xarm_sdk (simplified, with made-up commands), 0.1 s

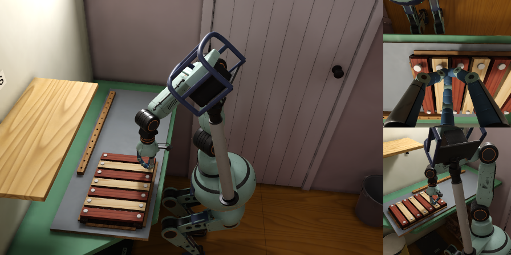R 256 160 93, 0 0 -100, 58 82 0, 0, tips 0 -5 147, 6 4 146, -5 5 147. Base. Camera 182 1256 1262, -7 -76 -65, -100 3 6
arm.set_servo_cartesian([255.8, 160.0, 92.7, -179.9, -0.2, 144.7])
arm.set_gripper_position(0)
arm.move_thumb(0.0, -4.6, 146.5)
arm.move_index(6.0, 4.4, 146.5)
arm.move_middle(-5.4, 4.9, 147.3)
base.move(0.0, 0.0, 0.0)

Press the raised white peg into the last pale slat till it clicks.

arm.set_servo_cartesian([254.3, 144.5, 82.7, -179.6, -0.1, 144.7])
arm.set_gripper_position(47)
arm.move_thumb(0.0, 9.3, 138.6)
arm.move_index(-10.8, -6.7, 134.6)
arm.move_middle(12.0, -7.3, 134.5)
base.move(0.2, 0.1, 0.0)
